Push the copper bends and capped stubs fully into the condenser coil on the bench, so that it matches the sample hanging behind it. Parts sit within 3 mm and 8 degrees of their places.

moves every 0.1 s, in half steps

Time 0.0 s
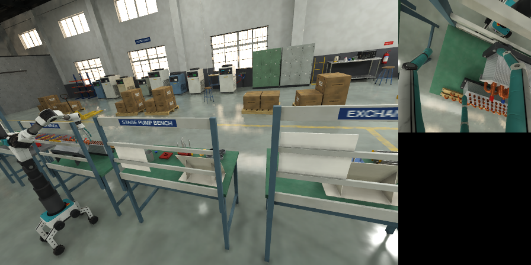C524 R140673699500600500413500548175t500404700i583548700m417548700e150569613

R496498498
R496490498t500506500i495497500m505497500
R496476498t500512500i490494500m510494500
R497450501t500512500i490494500m510494500
R497420501t500511500i491495500m509495500
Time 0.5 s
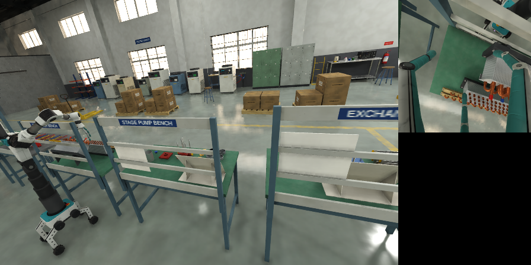C524 R141670699500600500412500548156t500415700i573542700m427542700e150568612

R496392500t500511500i490495500m510495500
R496372500t500511500i491495500m509495500
R496364498t500511500i491495500m509495500
R496360498t500511500i491494500m509494500
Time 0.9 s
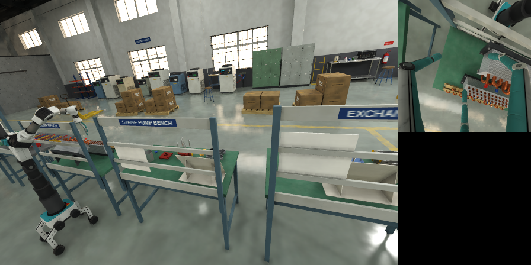C524 R141651699500600500413500548130t500430700i562536700m438536700e147563609

R496358498t500511500i491494500m509494500
R496358500t500511500i490494500m510494500e485480495
R496358500t500511500i490495500m510495500e488486501
R496360498t500511500i490495500m510495500e486484507
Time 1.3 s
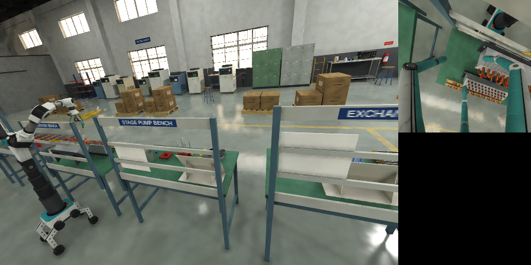C524 R140628699500600501412500548100t500444700i550529700m450529700e143558607

R498360499t500512500i490494500m510494500e475474511
R496358498t500512500i490494500m510494500
R496362500t500512500i490494500m510494500
R494370499t500512500i489494500m511494500
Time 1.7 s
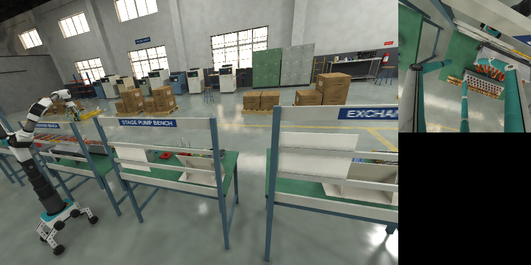C524 R141605699500600500412500548071t500460700i537521700m463521700e138553610

R496394500t500512500i489494500m511494500
R496420498t500513500i489494500m511494500
R496450498t500506500i489494500m511494500
Rt500506500i495497500m505497500
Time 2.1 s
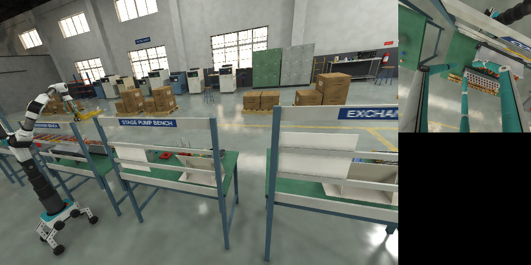C524 R141591699500600500412500548039t500475700i523514700m477514700e133548613

Ri496497500m504497500
Rt500510498i491494497m509494497
Rt500501500i498499500m502499500
hold
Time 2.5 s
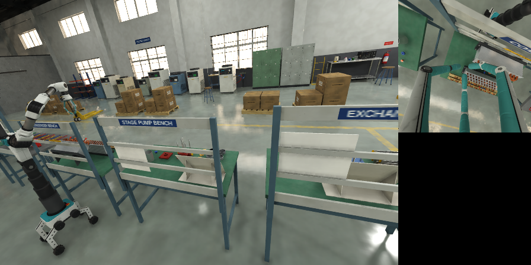C524 R141590699500600500412500548022t500483699i515509698m485509698e132548613

hold
hold
R494496499
R492496499
hold
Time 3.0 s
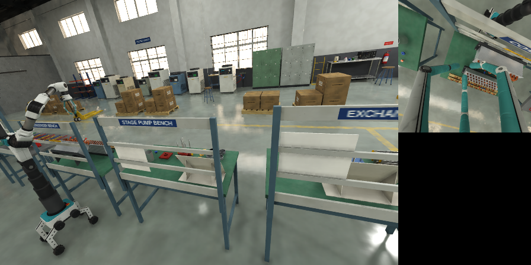C524 R140590699500600500412500548030t500479700i519511700m481511700e132548613

R495496498
hold
hold
B500499498
B500496493
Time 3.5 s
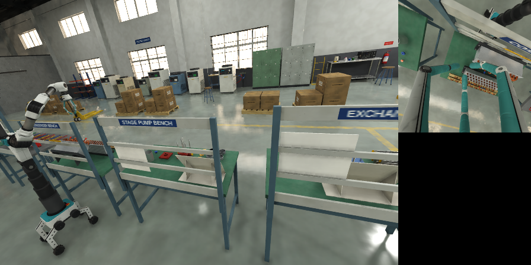C524 R140589699500600500413500549030t500479700i519511700m481511700e132548613

B500491486
B499485477
B499479469
B498475461
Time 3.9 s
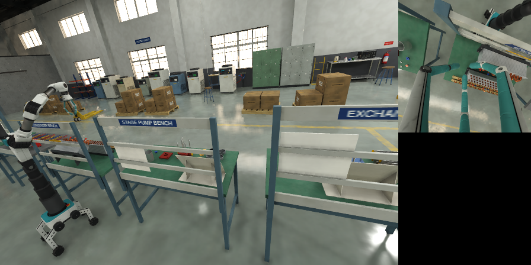C524 R148589690500600500416500554030t500479700i519511700m481511700e136548603

B498470454
B497467447
B497463441
B496459435
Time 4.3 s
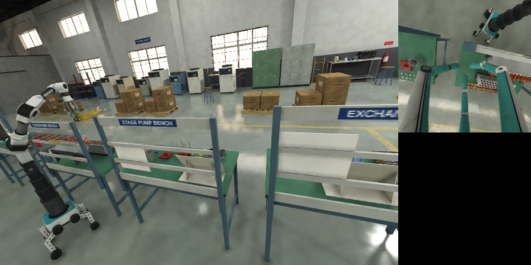C524 R169590662500600500424500565030t500479700i519511700m481511700e143548579

B496455430
B495452425
B494450421
B494448417
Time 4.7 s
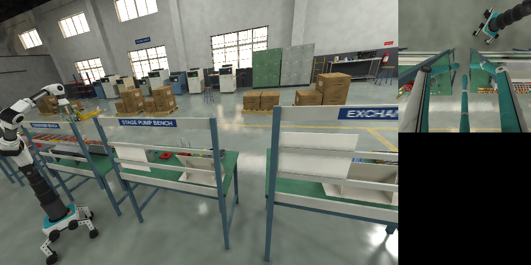C524 R190590619500600500440500580030t500479700i519511700m481511700e147548543

B494446414
B494445412
B494444411
B494444411
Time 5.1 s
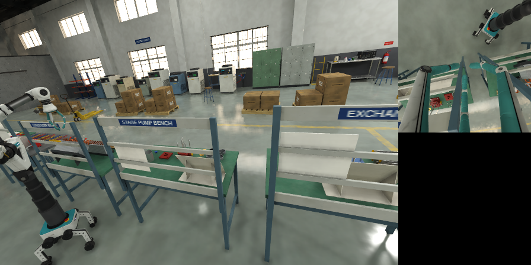C524 R202590564500600500461500592030t500479700i519511700m481511700e142548501

B493443412
B493444413
B494446414
B494448416
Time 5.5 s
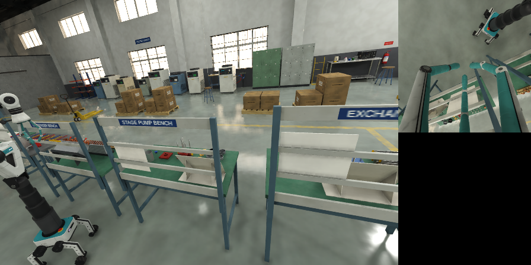C524 R200590507500600501485499599030t500479700i519511700m481511700e126548461

B495450420
B495452425
B496455429
B496458434
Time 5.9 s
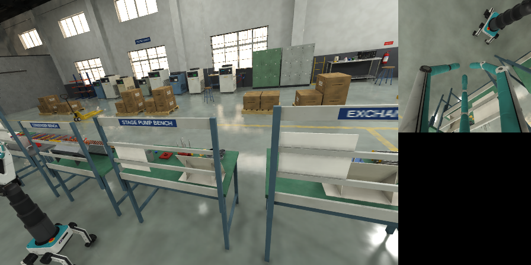C524 R187590459500600500507500600030t500479700i519511700m481511700e105548431

B496462440
B497466447
B498471454
B498476461
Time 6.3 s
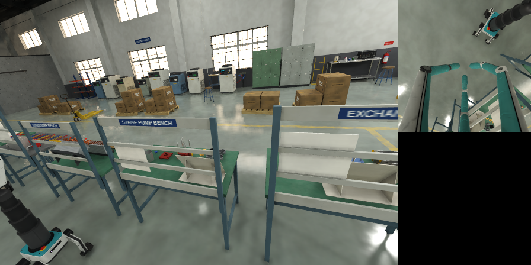C524 R171589427500600501522499597030t500479700i519511700m481511700e086547412

B498480468
B499485476
B500490484
hold
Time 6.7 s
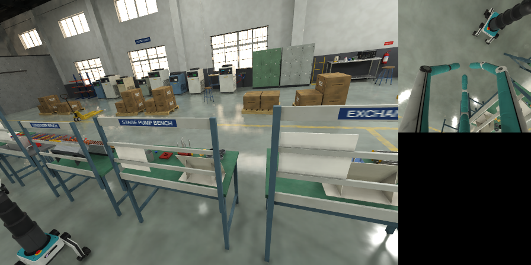C524 R162589413500600500530500596030t500479700i519511700m481511700e077547405

hold
hold
hold
hold
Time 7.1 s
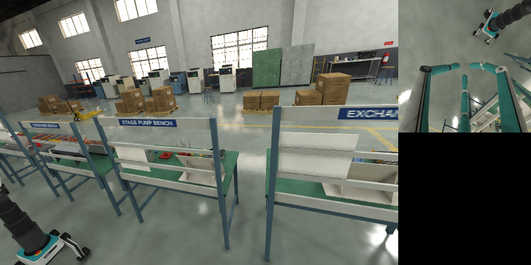C524 R162589414500600500530500595030t500479700i519511700m481511700e076547405

hold
hold
R497498501 B501500500
B504500500
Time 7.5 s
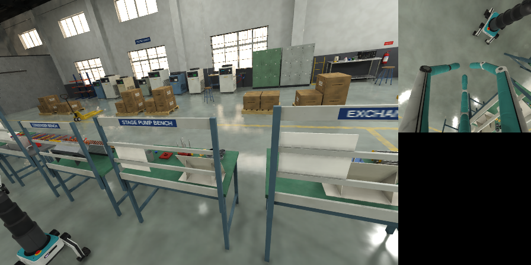C524 R162589413500600500530500595030t500479700i519511700m481511700e076548404

B508501500
B512501500
B515501500
B519500500
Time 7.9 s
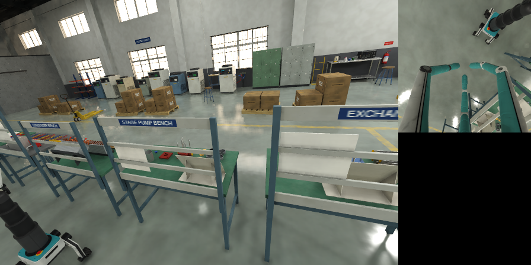C524 R166589412500600500530500595030t500479700i519511700m481511700e080548403

B523500500
B526500500
B529501500
B533501500
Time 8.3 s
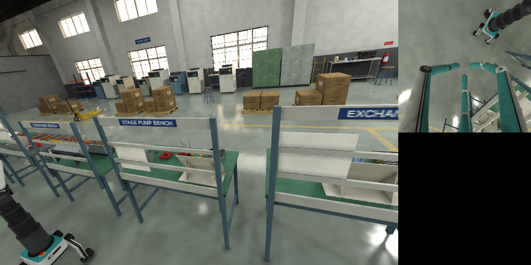C524 R176589409500600500530500595030t500479700i519511700m481511700e090548400

B537501500
B540500500
B543501500
B546501500
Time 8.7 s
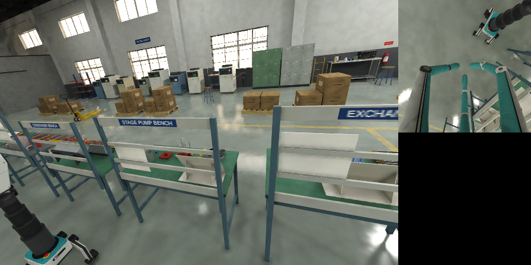C524 R191589405500600500530500595030t500479700i519511700m481511700e106548396

B549501499
B552500500
B555501500
B557501500
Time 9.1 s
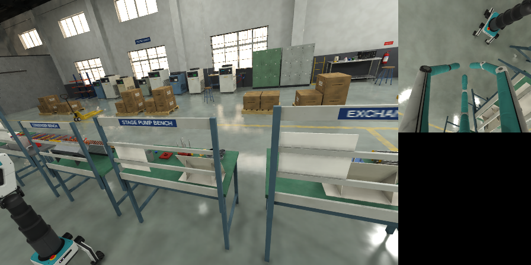C524 R211589399500600500530500595030t500479700i519511700m481511700e126548390

B560501500
B563501500
B565501500
B567501500
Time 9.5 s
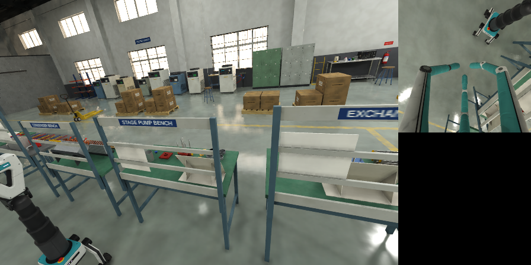C524 R236589392500600500530500595030t500479700i519511700m481511700e150548383

B569501500
B571502499
B573502499
B574501500
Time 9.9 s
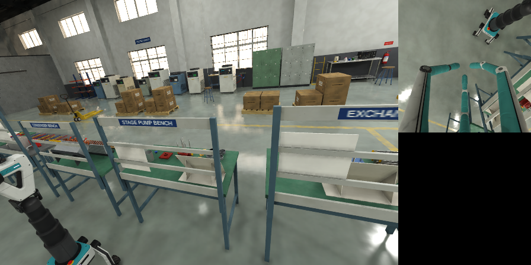C524 R263589383500600500530500595030t500479700i519511700m481511700e177548375

B576501500
B577501500
B579502500
B579501500
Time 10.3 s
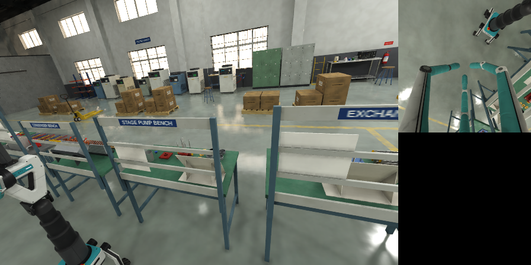C524 R293589375500600500530500595030t500479700i519511700m481511700e208548366

B580502500
B581501500
B581502500
B581501500
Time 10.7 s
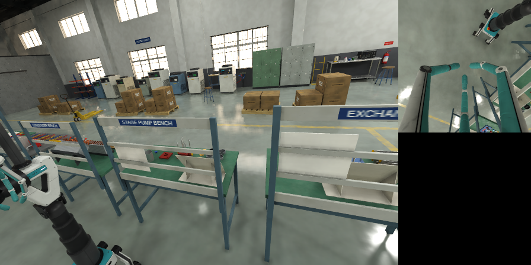C524 R325589365500600500530500595030t500479700i519511700m481511700e239548356

B581502500
B582501500
B582501500
B581501500
